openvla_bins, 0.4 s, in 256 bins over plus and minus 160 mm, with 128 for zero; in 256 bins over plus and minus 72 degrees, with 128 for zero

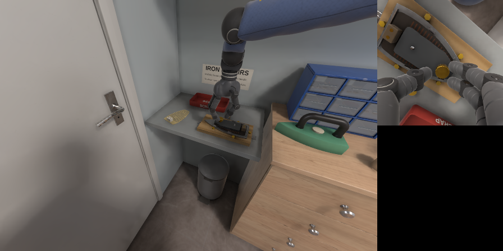R 160 -48 650, 0 79 62, -99 8 -9, 27, tips 0 -25 176, 15 24 178, -15 24 178. Base. Camera 1301, 0 -79 -62

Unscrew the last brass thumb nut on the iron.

127 130 127 128 185 172 45 128 128 128 128 128 128 128 128 128 128 128 128
